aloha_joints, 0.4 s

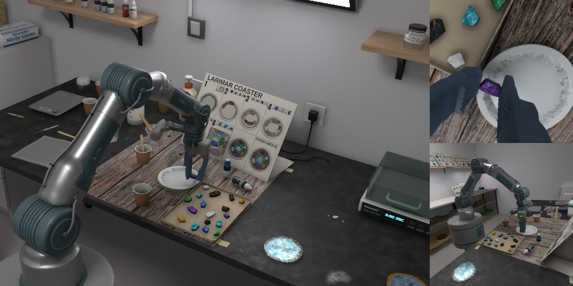R joints 20 41 86 2 54 -18, 613 -208 42, -1 4 -100, 6 100 4, 25. Torso joints 45. Base. Camera -878 -606 1034, 85 18 -49, 24 -97 5
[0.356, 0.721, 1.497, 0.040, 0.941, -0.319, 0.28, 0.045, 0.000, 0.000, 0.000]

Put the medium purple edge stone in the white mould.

[0.266, 0.732, 1.487, -0.007, 0.927, -0.902, 0.25, 0.045, 0.000, 0.000, 0.000]
